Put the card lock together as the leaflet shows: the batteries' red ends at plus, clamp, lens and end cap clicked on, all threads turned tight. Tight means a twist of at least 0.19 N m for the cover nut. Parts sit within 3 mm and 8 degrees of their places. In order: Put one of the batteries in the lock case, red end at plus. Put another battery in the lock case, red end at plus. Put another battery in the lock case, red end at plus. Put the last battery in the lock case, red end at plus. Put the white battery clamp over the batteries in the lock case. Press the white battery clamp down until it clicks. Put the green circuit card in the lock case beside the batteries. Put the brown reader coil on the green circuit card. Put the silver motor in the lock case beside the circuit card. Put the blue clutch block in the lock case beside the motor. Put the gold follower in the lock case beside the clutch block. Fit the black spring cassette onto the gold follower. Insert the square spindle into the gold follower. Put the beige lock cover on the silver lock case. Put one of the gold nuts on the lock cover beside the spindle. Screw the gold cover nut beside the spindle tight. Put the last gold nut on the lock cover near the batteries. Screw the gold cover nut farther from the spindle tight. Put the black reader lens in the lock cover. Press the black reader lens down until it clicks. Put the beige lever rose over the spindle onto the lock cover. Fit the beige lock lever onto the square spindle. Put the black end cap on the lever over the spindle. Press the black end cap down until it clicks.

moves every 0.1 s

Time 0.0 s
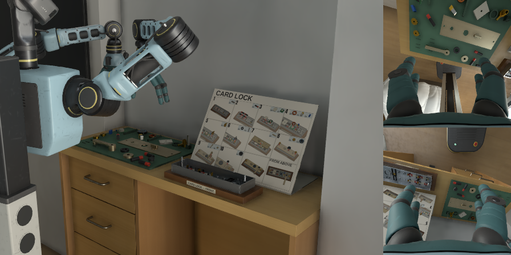C516 R459586634500600500411500545112t519434631i519566631m481566631r481434631e485531562 L422591707500600500589500455112t519566631i519434631m481434631r481566631e350549683

R499499499 L498499499
L496499498
Rt500501500i500499500m500499500r500501500 L492500497500499500500
Rt500512500i500488500m500488500r500512500 L484500495500498500500
L474500493500497500500
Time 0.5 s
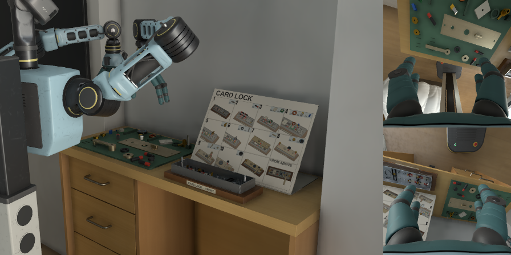C516 R459586634500600500411500545111t519437631i519563632m481563632r481437632e485532562 L420591706500600500590500456112t519566631i519434631m481434631r481566631e348548684

Rt500511500i500489500m500489500r500511500 L462499490500495500500
Rt500510499i500490499m500490499r500510499 L452499486500494500500
Rt500511500i500490500m500490500r500510500 L442499483499492500500
Rt500511500i500489500m500489500r500511500 L434499481499491500500
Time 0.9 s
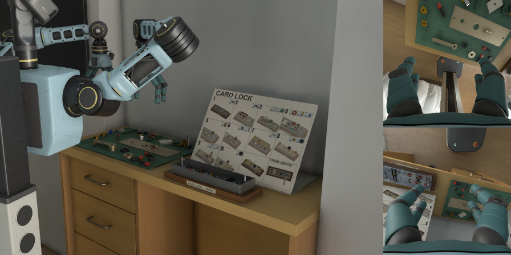C516 R459586634500600500411500545082t519452631i519549631m481549631r481451631e485532562 L407591703500600501592500462112t519566631i519434631m481434631r481566631e332547687

Rt500512500i500489500m500489500r500511500 L427500479499490500500
Rt500512500i500489500m500489500r500511500 L422499478499490501500
Rt500512500i500489500m500489500r500511500 L419500477499489501500
Rt500505500i500489500m500489500r500511500 L417500476499489501500e424512479
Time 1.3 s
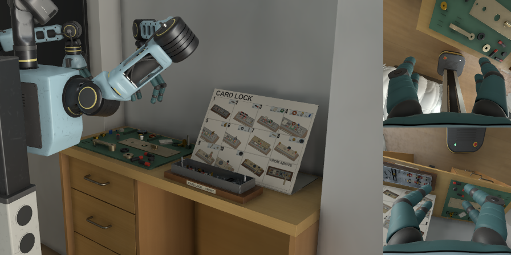C516 R459586634500600500411500545055t519466631i519537631m481537631r481463631e485532562 L383591696501600501596499472112t519566631i519434631m481434631r481566631e307549686

Rt500505500i500495500m500495500r500505500 L419500476499489501500
R499500499t500503500i500495500m500495500r500505500 L422500476498490501500
Rt500504499i500495499m500495499r500505499 L427500478498490502500
Rt500511497i500483496m500483496r500517496 L433500480498491502500
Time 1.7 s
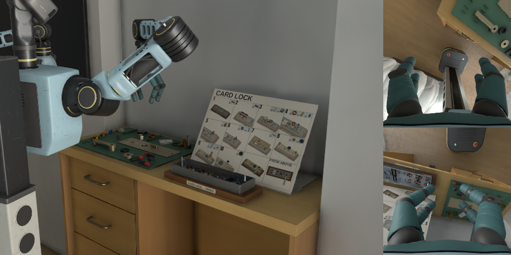C516 R458586634500600500411500545044t519471631i519530631m481530631r481470631e485531562 L357591688502600501599498484112t519566631i519434631m481434631r481566631e283556676

Rt500505499i500493499m500493499r500507499 L442500483499492502500
Rt500499500i500501500m500501500r500499500 L451500485499494502500
Rt500495502 L463500488499495502500
L474499492
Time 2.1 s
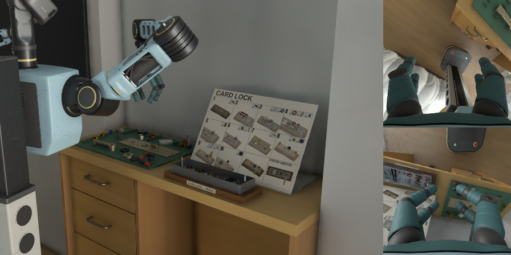C516 R458586634500600500411500545036t519474630i519525630m481525630r481475630e485531562 L340591683501600500600499492112t519566631i519434631m481434631r481566631e271564665

L484499495500498501500
Rt500499500
hold
hold
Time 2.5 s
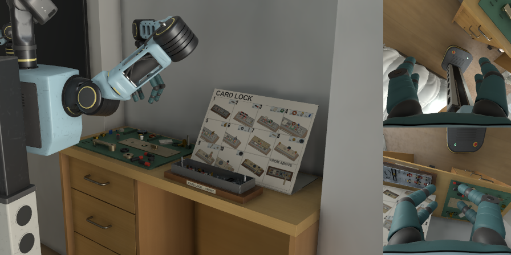C516 R458586634500600500411500545040t519472631i519528631m481528631r481472631e485531563 L336591682500600500600500494112t519566631i519434631m481434631r481566631e269567662

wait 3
L499499498
R499499498
hold
hold
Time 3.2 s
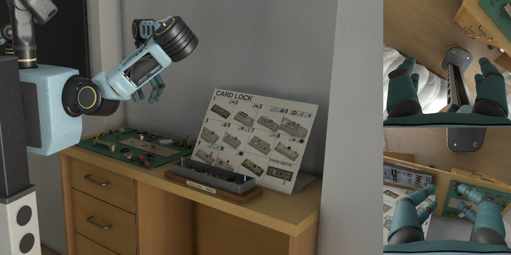C516 R458586634500600500411500545040t519472631i519528631m481528631r481472631e485531562 L336591682500600500600500494112t519566631i519434631m481434631r481566631e269567662

hold
hold
B502503499
B506511497
B512522494
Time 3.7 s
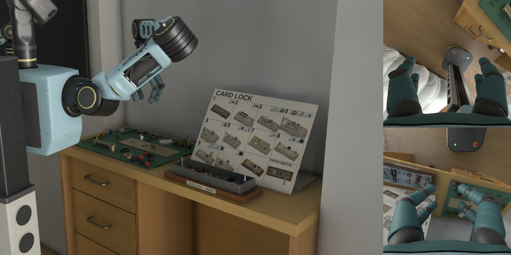C516 R458586635500600500411500545040t519472631i519528631m481528631r481472631e484531564 L336591683500600501600500493112t519566631i519434631m481434631r481566631e268566664

B518532492
B523542490
B527549488
B530554486
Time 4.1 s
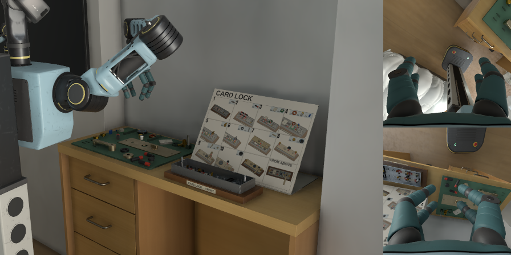C516 R448586648500600500412500548040t519472631i519528631m481528631r481472631e472531576 L328591700500600500600500490112t519566631i519434631m481434631r481566631e260567683

B532557485
B533559484
B532558485
B530554486
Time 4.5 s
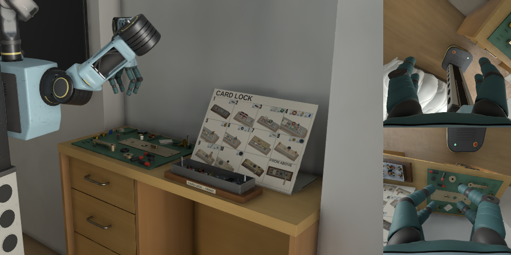C516 R436586668500600500414500552040t519472631i519528631m481528631r481472631e457531594 L317591725500600500599500486112t519566631i519434631m481434631r481566631e249566711

B527548487
B523541489
B517532492
B511521495
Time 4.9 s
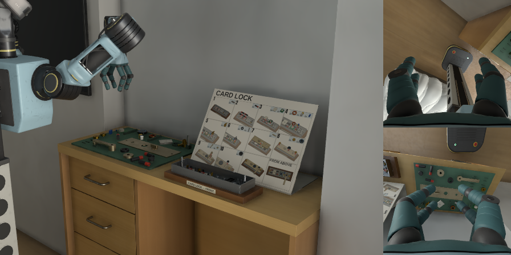C516 R427586683500600500416500554040t519472631i519528631m481528631r481472631e446532608 L310592744500600500599500483112t519566631i519434631m481434631r481566631e242566731

B506510497
hold
hold
hold
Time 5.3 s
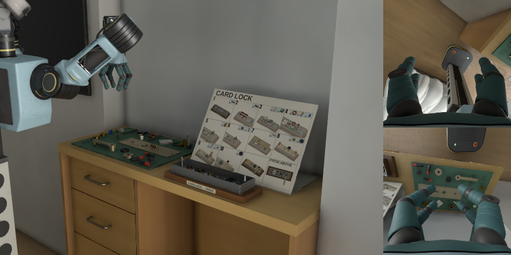C516 R426586684500600500416500555040t519472631i519528631m481528631r481472631e444532610 L310591746500600500598500482112t519566631i519434631m481434631r481566631e241566734

hold
hold
hold
hold
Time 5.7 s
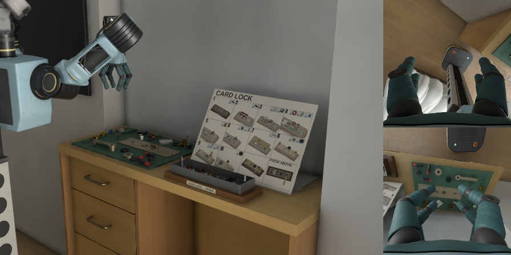C516 R426586685500600500416500555040t519472631i519528631m481528631r481472631e444531610 L310591746500600500598500482112t519566631i519434631m481434631r481566631e241567734

hold
R500500499
R501501502501501499500
R505502506504503498500
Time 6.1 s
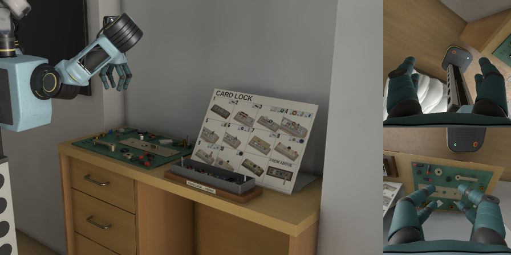C516 R426586685500600500416500555040t519472631i519528631m481528631r481472631e444531611 L310591746500600500598500482112t519566631i519434631m481434631r481566631e241567734

R511504512508505496500e498498498
R517506519513507493500e497497497
R523507526517508491500e495495496
R528506533522509489500e494495496
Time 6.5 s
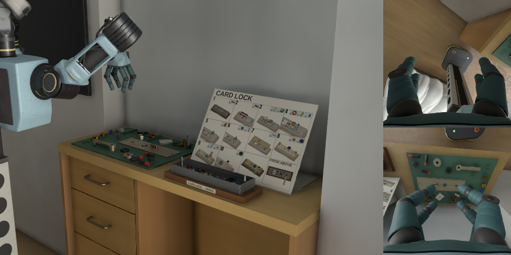C516 R431588691506599511420498560040t519472631i519528631m481528631r481472631e443530610 L310591746500600500598500482112t519566631i519434631m481434631r481566631e241566734

R533503538526509487500e493495494
R537499541530508486500e493495492
R538493542534506486500e492494490
R535487542537501486500e490494488
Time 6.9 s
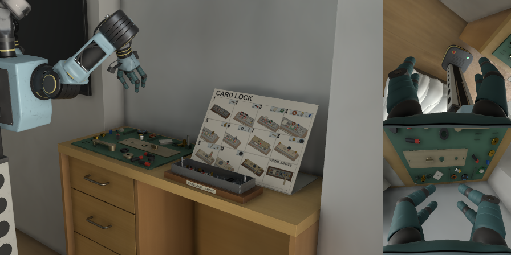C516 R443588705522590539426490566040t519472631i519528631m481528631r481472631e441529608 L310591746500600500598500482112t519566631i519434631m481434631r481566631e241567734

R529480540539496487500e489494486
R520473535540489488500e487495483
R509467526539480488500e487497477
R497463513536471486500e486501470
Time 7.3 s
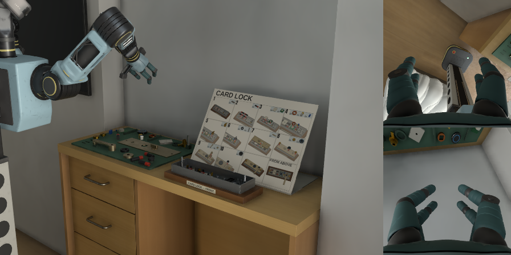C516 R451580719527561574418474551040t519472631i519528631m481528631r481472631e437527603 L310591746500600500598500482112t519566631i519434631m481434631r481566631e241567734

R485461497532464482500e487509463
R475463482527459477500e490520457
R467471470521456471500e495531454
R461483462517455465500e499540455
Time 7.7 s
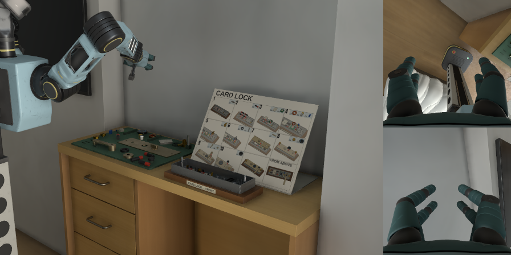C516 R445567716500530596401486505040t519472631i519528631m481528631r481472631e433531590 L310591746500600500598500482112t519566631i519434631m481434631r481566631e241567734

R456499458514454460500e503546460
R452517456509453458500e507550468
R451534455505453456500e509551476
R455550454500454455500e511551484
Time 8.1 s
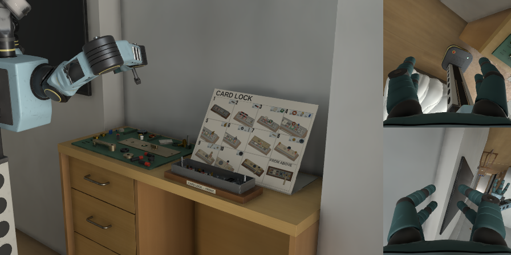C516 R430569702464525590416532457040t519472631i519528631m481528631r481472631e434546578 L310591746500600500598500482112t519566631i519434631m481434631r481566631e241567734

R462562455496455454500e514549493
R473570456492456453500e516544499
R487573459489459453500e518540506
R501571463486463452500e519535511
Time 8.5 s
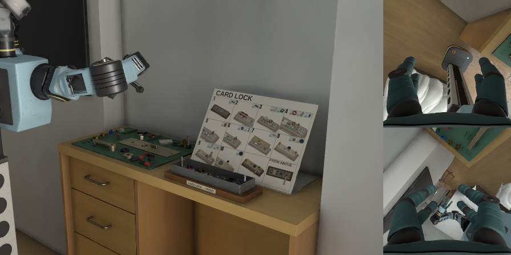C516 R419591688445553565470560426040t519472631i519528631m481528631r481472631e438561576 L310591746500600500598500482112t519566631i519434631m481434631r481566631e241566734

R514566467484467452500e520531515
R525557472484471453500e520525518
R535546477484476455500e519519519
R540534482485480457500e518514520
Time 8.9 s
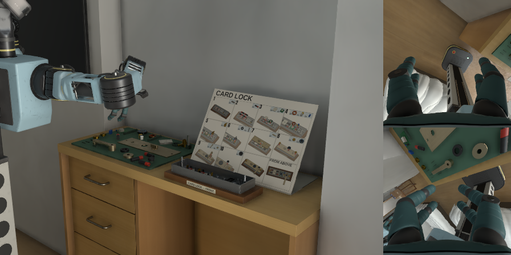C516 R426611677464585537526548416040t519472631i519528631m481528631r481472631e444570581 L310591746500600500598500482112t519566631i519434631m481434631r481566631e241566734

R543524485486485460500e516510519
R542514489487488463500e514507518
R539507491489491467500e511505516 Le501500501
R533501494491493472500
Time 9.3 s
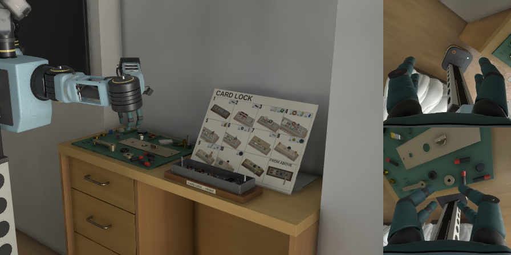C516 R440618673498598521554519418040t519472631i519528631m481528631r481472631e448573586 L310591746500600500598500482112t519566631i519434631m481434631r481566631e241567735

R527498496493496478500
R519497497495497483500
R512497498497498489500
hold
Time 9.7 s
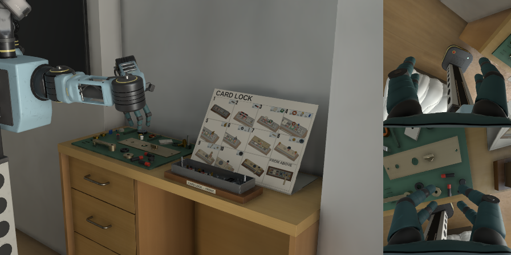C516 R448618672517597515559502419040t519472631i519528631m481528631r481472631e450573589 L310591746500600500598500482112t519566631i519434631m481434631r481566631e241567734

hold
hold
R501501500t500501500
R506506504t500505500i500491500m500491500r500509500
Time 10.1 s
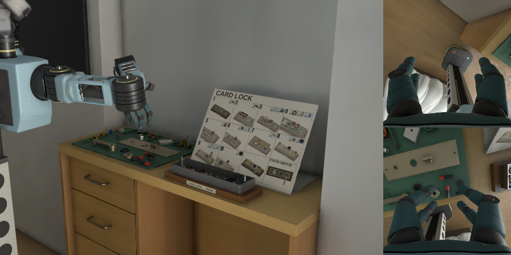C516 R449618672519597515560500420040t519472631i519528631m481528631r481472631e450573589 L310591746500600500598500482112t519566631i519434631m481434631r481566631e241567734

R512514508
R511530507500499500500t500505500i500496500m500496500r500504500
R507544503500498500500t500505500i500496500m500496500r500504500
R500548497t500505500
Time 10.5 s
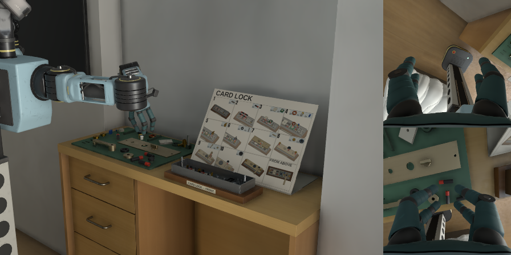C516 R452626675519597514560500420028t519478631i519521631m481521631r481479631e451573591 L310591746500600500598500482112t519566631i519434631m481434631r481566631e241567734

R495542493t500506498i500490497m500490497r500510497
R492528492501499499500t500502500i500498500m500498500r500502500
R491516492t500507498i500490497m500490497r500510497
R493508494t500498501i500503501m500503501r500497501
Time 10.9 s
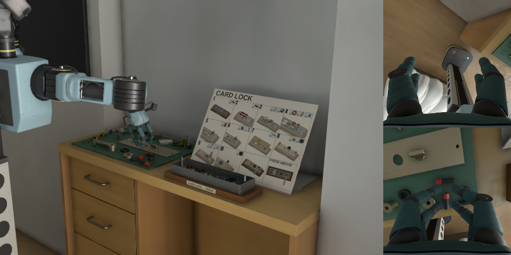C516 R451637673519597515561500421017t519483630i519515630m481515630r481484630e450574589 L310591746500600500598500482112t519566631i519434631m481434631r481566631e241567734

R496505496t500499501
R498504498i500505502m500505502r500495502
R499503499
hold
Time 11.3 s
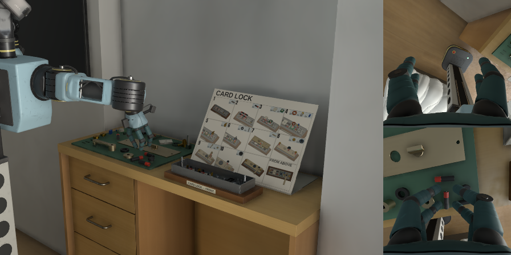C516 R450639672519597515561500421020t519482631i519518631m481518631r481482631e450574588 L310591746500600500598500482112t519566631i519434631m481434631r481566631e241567734

hold
hold
R498508500500499500500
R497517500
R496522500500498500500
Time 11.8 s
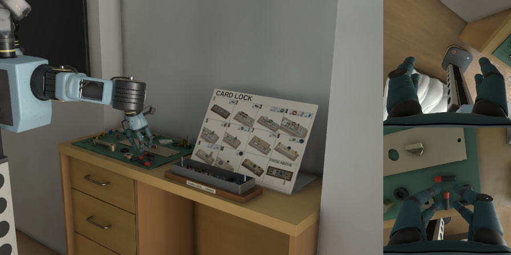C516 R450641672519597515562500421021t519482631i519518631m481518631r481482631e450574589 L310591746500600500598500482112t519566631i519434631m481434631r481566631e241567734

R497521500
R498517500
R499512500
R499508500
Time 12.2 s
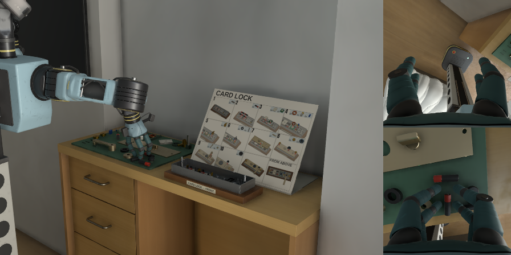C516 R449647672519597515563500422021t519482631i519518631m481518631r481482631e451575591 L310591746500600500598500482112t519566631i519434631m481434631r481566631e241567734

R499505499500500500500
R499504499
R499504499
hold
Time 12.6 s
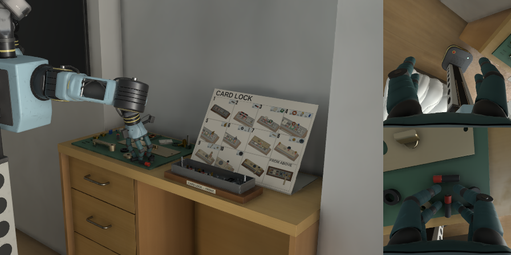C516 R449648672519597515563500422021t519482631i519518631m481518631r481482631e451575591 L310591746500600500598500482112t519566631i519434631m481434631r481566631e241567734

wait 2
R500501499
R500499499
Rr500499501
R500500499
hold
Rt500506500i500495500m500495500r500505500
